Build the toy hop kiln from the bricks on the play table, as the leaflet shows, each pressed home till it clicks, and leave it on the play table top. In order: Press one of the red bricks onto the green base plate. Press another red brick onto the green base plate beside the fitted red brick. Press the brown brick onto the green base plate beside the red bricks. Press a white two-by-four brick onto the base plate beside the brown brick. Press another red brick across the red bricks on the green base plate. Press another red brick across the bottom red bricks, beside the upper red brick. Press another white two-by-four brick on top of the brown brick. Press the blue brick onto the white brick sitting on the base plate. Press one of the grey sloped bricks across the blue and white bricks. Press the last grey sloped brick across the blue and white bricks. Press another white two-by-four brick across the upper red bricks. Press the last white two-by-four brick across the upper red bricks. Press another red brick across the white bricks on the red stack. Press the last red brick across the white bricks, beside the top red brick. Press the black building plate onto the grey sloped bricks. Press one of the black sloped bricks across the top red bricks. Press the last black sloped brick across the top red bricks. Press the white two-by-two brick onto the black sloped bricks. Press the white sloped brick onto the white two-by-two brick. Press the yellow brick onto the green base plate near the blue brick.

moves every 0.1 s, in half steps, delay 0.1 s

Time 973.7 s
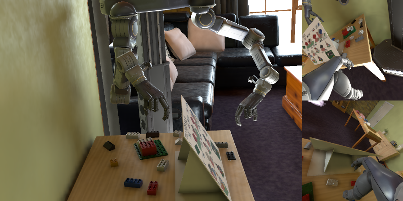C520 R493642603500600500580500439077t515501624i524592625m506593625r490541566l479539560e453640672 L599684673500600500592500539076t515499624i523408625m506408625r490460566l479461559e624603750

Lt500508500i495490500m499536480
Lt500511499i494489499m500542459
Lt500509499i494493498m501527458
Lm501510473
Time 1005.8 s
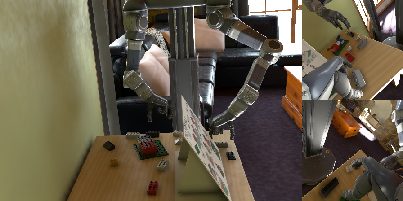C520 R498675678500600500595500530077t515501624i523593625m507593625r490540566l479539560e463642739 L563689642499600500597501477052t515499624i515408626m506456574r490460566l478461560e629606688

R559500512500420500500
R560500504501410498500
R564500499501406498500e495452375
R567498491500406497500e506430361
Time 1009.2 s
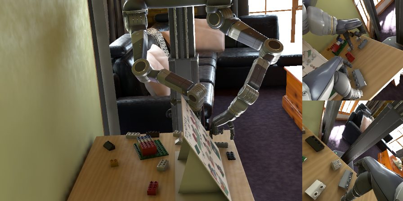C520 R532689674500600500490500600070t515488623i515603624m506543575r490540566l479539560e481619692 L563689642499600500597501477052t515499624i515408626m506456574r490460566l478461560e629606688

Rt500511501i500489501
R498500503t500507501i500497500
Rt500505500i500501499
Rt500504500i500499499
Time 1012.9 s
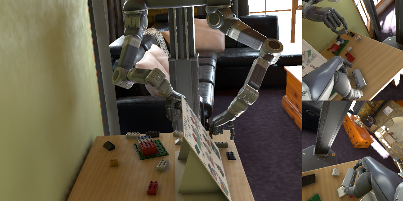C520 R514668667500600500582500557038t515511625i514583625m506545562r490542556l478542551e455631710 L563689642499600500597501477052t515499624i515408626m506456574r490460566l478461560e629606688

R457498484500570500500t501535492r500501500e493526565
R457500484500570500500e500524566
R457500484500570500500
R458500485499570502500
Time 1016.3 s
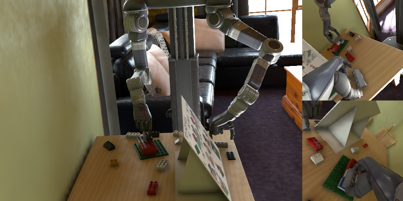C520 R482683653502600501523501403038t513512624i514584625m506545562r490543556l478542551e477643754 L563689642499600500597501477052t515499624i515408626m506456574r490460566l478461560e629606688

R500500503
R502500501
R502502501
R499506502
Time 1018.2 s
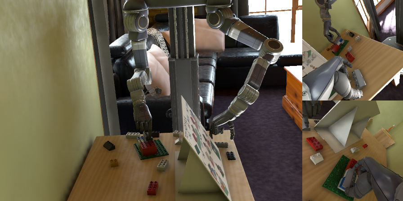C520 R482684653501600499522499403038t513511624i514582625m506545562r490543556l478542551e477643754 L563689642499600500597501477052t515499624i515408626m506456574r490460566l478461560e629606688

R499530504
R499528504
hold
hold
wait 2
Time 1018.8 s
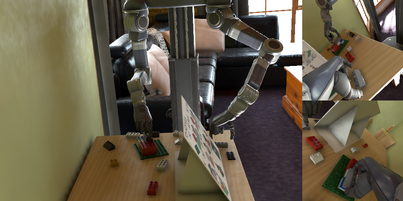C520 R482685653501600499522499403039t513510624i514582625m506545562r490543556l478542551e477643754 L563689642499600500597501477052t515499624i515408626m506456574r490460566l478461560e629606688

R499518504t502519498i502482498 L498504499
R499510504t501500500i500499500 L497510500
R499504504t500498500i500501500 L497520500
R499500504t500497500i500502500 L499526502t500495500i500503500
R499498504t500497500i500503500 L498520503500502500500t500494500i500504500
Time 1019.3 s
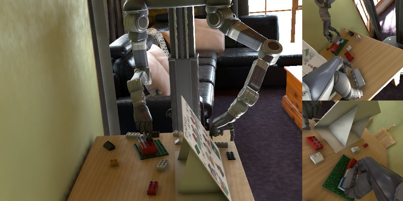C520 R482685653502600500522500403042t513508624i514584625m506545562r490543556l478542551e477643754 L563692642499600500597501477052t515499624i515408626m506456574r490460566l478461560e628608688

R499496504t500493500i500507500m500499503r500499502l500499501 L498512503t500494500i500504500
R498492503t501493500i501510500m500499506r500499504l501497503 Lt500495500i500504500
R497486500t501496500i501505500m500500506l501498505 Lt500495500i500504500
R496472492500494500500m500500506r500499506 Lt500495500i500504500
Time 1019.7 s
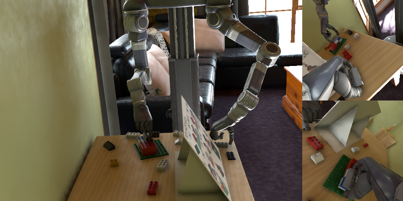C520 R482684653502600501522500403051t513501624i514592625m506544566r490542558l478540552e477643754 L563695642499600500597501476042t515492624i515413626m506456574r490460566l478461560e627610688

R495458484500484500500t501501500m500500505r500499505l500500502 Lt500499500i500501500
R488444463498470499500m500499504r500499505l500500502 Lt501488499i501513499m500500499r500500499l501500499
R481436443498456499500m500500503r500500502e398486406 Lt502474497i502526497m500500497r500500497l501500497
R476434426500444500500r500500501l500500502 Lt502465493i503534494
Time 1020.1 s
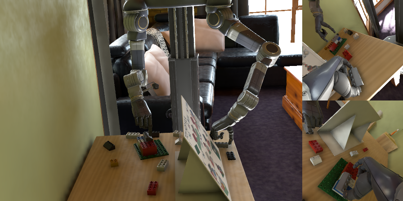C520 R480676648501600500534500406052t515501624i515593625m506544573r490540565l478539556e469643746 L563695642499600500597501476039t515490624i515415625m506456574r490460566l479461559e627610688

R473434421500438500500m500500501 Lm500500497r500500497l501500497
R475432418498436499500l501500502 L500494503t502464491i503535492m500500497r500500497
R475432418497436500500 L500484503t503464491m500500497l500500498
R476430420497440500500 L495464506i503536492m500500497r500500497l500500498
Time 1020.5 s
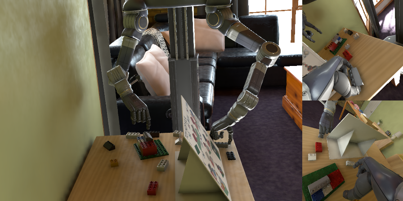C520 R475661631501600501573500431052t515501624i515593625m506544574r490540566l478539559e446632719 L563695642499600500597501476037t514488624i515416625m506456570r490460562l479461556e627610688

R479432426498444499500 L489442511e520472497
R484438439498454499500 L475426519m500500497r500499497l500499498e522464494
R486446456500466500500 L461420528e519462492
R490464477499480502500 L449434536m500500497l500499498e510468487
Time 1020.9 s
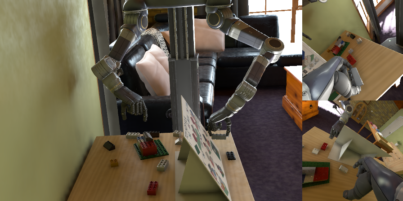C520 R471647614500600501594500467052t515501624i515593625m506544574r490540566l479539559e441610694 L560683644499600500597500476037t515488624i514416625m506456566r490460559l479460553e631604688

R496482492497492500500 L442454539m500499498r500499499e499482484
R497494500 L439474539e490492480
R498498503500500500500 L439490536
L440498532t502465491m500500499r499499499l500499499
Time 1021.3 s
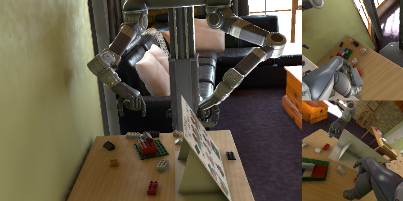C520 R469642611500600500597500477052t515501624i515593625m506544574r490540566l479539559e442603689 L548672651500600500597500476037t515488624i514416625m506455563r490459557l479459552e632599685

L440500529
L438500528e469504468
L438498525e466502466
L438498521500494500500e463504469
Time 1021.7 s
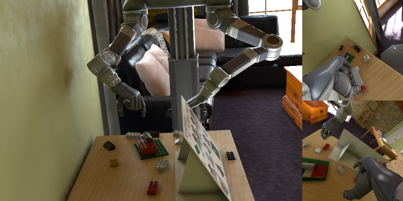C520 R469642611500600500597500477052t515501624i515593625m506544574r490540566l479539559e442603689 L534672658500600500597500476037t515488624i514416625m506455563r490458556l478458551e626600679

L439500516500486500500e464508475
L442500513500466500500e472536501
L443500512500446500500t501465491i505536492r500499499e477572533
L447498507499432502500e473582545
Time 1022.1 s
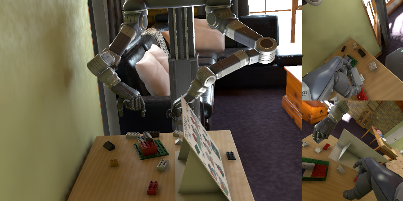C520 R469642611500600500597500476052t515501624i515593625m506544574r490540566l479539559e442603689 L521673661500600501599500489037t515488624i514416625m506455563r490458556l478458551e619603675

L449498501497426500500e459586549
L447498497497422500500e438594558
L442498493500416500500
L439498491500412500500
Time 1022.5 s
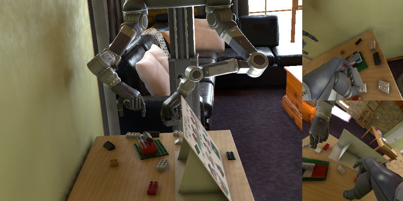C520 R469642611500600500597500476052t515501624i515593625m506544574r490540566l479539559e442603689 L509672662500600500591500542037t514488624i515416625m506455563r490457556l478458551e610623686

L445500490498416499500e390552531
L452502490498424499500e397520496
L454502487498426499500e397498473
L451502485498426499500e388482462
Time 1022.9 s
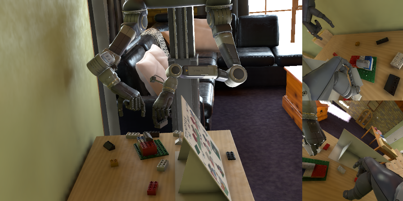C520 R469642611500600500597500476052t515501624i515593625m506544574r490540566l479539559e442603689 L496672659500600500549500587037t514488624i515416625m506455563r490457556l478458551e587635693

L447500484498426499500e383468462
L442498483497430500500e381460471
L442496483499440502500
L450496486500462500500
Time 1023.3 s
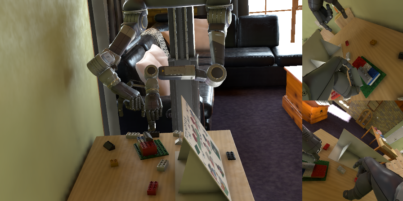C520 R469642611500600500597500476052t515501624i515593625m506544574r490540566l479539559e442603689 L484673655501600500495500600037t514488624i515416625m506455563r490457556l478458551e562629685

L460500489500482500500
L475512493499492502500
L486522495
L492520497
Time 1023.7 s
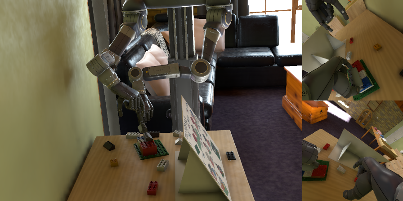C520 R469642611500600500597500476052t515501624i515593625m506544574r490540566l479539559e442603689 L475674652501600500476501597037t514488624i515416625m506455563r490457556l478458551e547622685

L497514500
L502508501t504465492
L502502501
hold
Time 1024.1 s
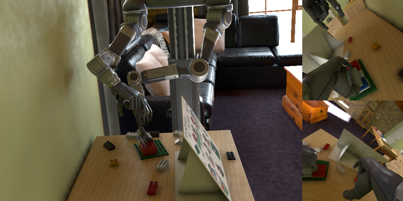C520 R469642611500600500597500476052t515501624i515593625m506544574r490540566l479539559e442603689 L474677651500600499476501597037t514488624i515416625m506455563r490457556l478458551e546622686

hold
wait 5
R506498502 L504498501
L506498502
hold
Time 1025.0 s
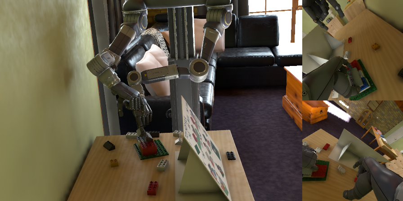C520 R469642611500600500597500476052t515501624i515593625m506544574r490540566l479539559e442603689 L474677651500600499476501597037t514488624i515416625m506455563r490457556l478458551e546622686

R503498502
hold
hold
L500504500
L496512499
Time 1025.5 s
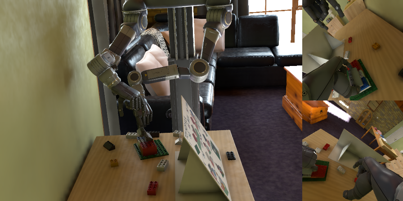C520 R470642611500600500597500476052t515501624i515593625m506544574r490540566l479539559e442603689 L474678651500600499476501597037t514488624i515416625m506455562r490457556l478458551e546622686

L496516499
L502518501
L503516502
L503510502
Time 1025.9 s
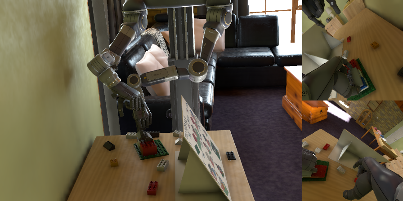C520 R469642611500600500597500476052t515501624i515593625m506544574r490540566l479539559e442603689 L473682651500600500476501597037t514488624i515416625m506455563r490457556l478458551e545622687

L503506502
L503504500
L503502500
L503500502
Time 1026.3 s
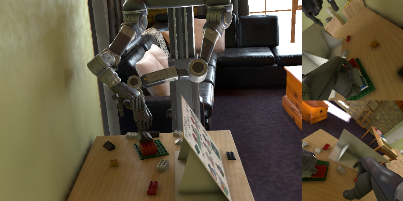C520 R470642611500600500597500476052t515501624i515593625m506544574r490540566l479539559e442603689 L473683651500600499476501597037t514488624i515416625m506455563r490457556l478458551e545623687

hold
L502500504
L500500503
hold
L502502501
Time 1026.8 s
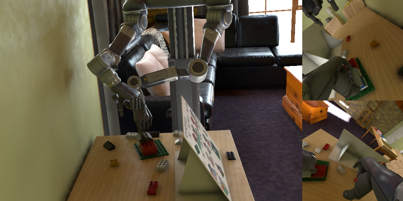C520 R470642611500600500597500476052t515501624i515593625m506544574r490540566l479539559e442603689 L473683651500600499476501597037t514488624i515416625m506455563r490457556l478458551e545623687

L502504501
L503506500
hold
L504508501
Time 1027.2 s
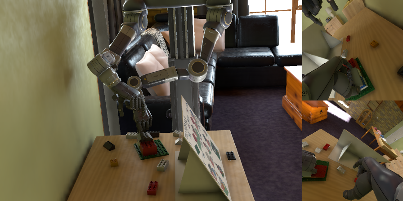C520 R470642611500600500597500476052t515501624i515593625m506544574r490540566l479539559e442603688 L473683651500600499476501597037t514488624i515416625m506455563r490457556l478458551e545623687

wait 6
L503512502
L503518502
L504524501
L504528501
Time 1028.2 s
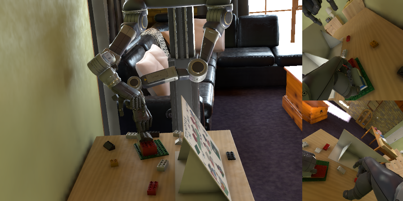C520 R470642611500600500597500476052t515501624i515593625m506544574r490540566l479539559e442603688 L473684651500600499476501597037t514488624i514416625m506455563r490457556l478458551e544623687

L506530502
L504530501
hold
L505528504
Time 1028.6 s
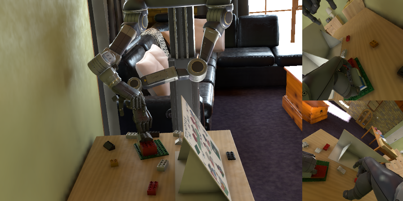C520 R470642611500600500597500476052t515501624i515593625m506544574r490540566l479539559e442603688 L473685651500600498476501597038t513489624i513417625m506455563r490457556l478458551e544622688

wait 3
Ri501500500
Rt500497500i503504500m500501511
Rt500492500i505507501m499513534
Rt500488499i506508500m499544546
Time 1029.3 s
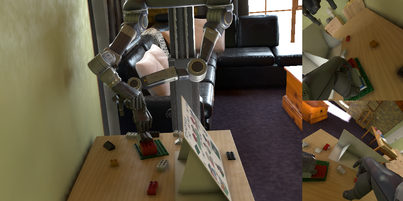C520 R470642611500600500597500476055t515499624i517595625m506544582r490540566l479539559e443603688 L473685651500600498476502597038t513489624i513417625m506455563r490457556l478458551e544623688

Rt500490499i506508499m501557536
Rm501546514
Rm501523501
hold
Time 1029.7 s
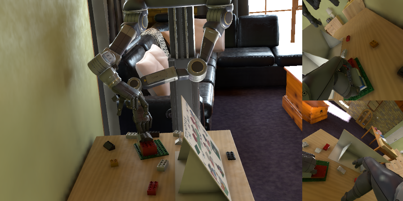C520 R470642611500600500597500476096t515488623i523605624m506602626r490540566l479539559e443603688 L473685651500600498476502597038t513489624i513417625m506455563r490457556l478458551e544623688

hold
hold
L506518502t502481498i502518499
L506510502t500501500i500501500
L505506504t500501500i500499500
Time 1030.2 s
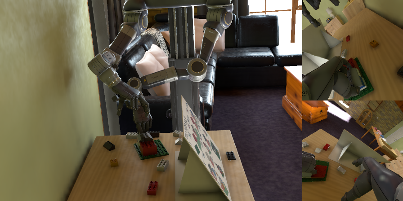C520 R470642611500600500597500476096t515488623i524605624m506606625r490540566l479539559e443603688 L473685651500600498476501597038t513489624i514417625m506455563r490457556l478458551e544623688

L505500504t500502500i500497500
L505496504t500503500i500496500
R504498505t500509501i500496501m500495500 L505494504t500508500i500493500m500501503r500501502l500501501
R503500510i500488501m500488500 L505488504t501508500i501493500m500501507r500502506l501502505
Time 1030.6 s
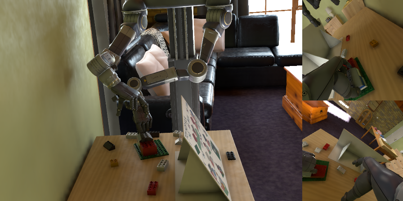C520 R469642611500600500597500476096t515488623i524605624m506606625r490540566l479539559e442603688 L473685651500600499476501597043t513492624i513413625m506455563r490457556l478458551e544623688

R499506517t500508501i500488500m500488500 L509480505t502505500i502497500m500502507r500501504l500501504
R498520539t500506500i500496499m500495500 L523466510500502500500m500500506r500503504l501502504e528506486
R497532563t500503500i500501500 L542458517500508500500t501500500m500500505r500502504l501501504
R494546586t500509501i500498501m500496500r500500499l500500499 L564470525501528498500l501500504
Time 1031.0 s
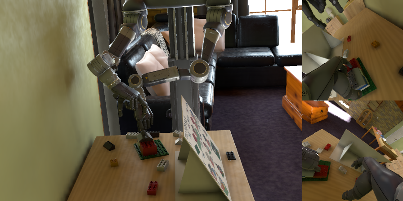C520 R469644615500600500597500476080t515498624i523593625m506594625r490540566l479539559e441607692 L475680652500600499477501597052t515499624i515408625m506457570r490459561l478461555e548624686

R493556601t500501500i500498500m500498500r500500501l500500501 L580484531501548498500
R494558596r500500501 L578494533502562501500r500499502e625560561
R495552585l500500501 L568500530502566501500l500500501e608564609
R494548576 L563500523500566500500e579554640
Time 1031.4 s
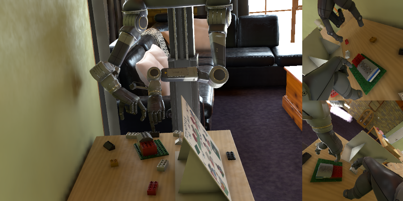C520 R467655635500600500597500476075t515502624i523592625m506592625r490540566l479539560e439624711 L491676658500600500509500600052t515499624i515408625m506457574r490461565l479461559e571635692

R493544568 L558498517498560499500e548536641
R495542562 L552498515498556499500
R493540561 L550500514500554500500
R493538561 L551500512500554500500
